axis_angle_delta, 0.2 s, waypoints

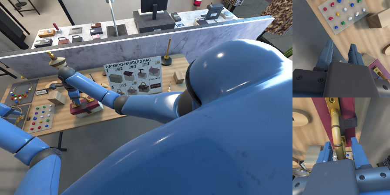R 623 105 1036, 7 29 -96, -97 26 1, 42. L 654 380 1122, 35 10 -93, 39 -92 5, 36. Base. Head -39 61. Camera 82 -41 1658, 38 -30 -87, -63 -78 0

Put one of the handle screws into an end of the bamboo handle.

right position: -0.1 -0.6 2.3; rotation: 0.20 -0.87 0.46 0.1
left position: 0.0 0.0 0.0
base: 0.0 0.0 0.0
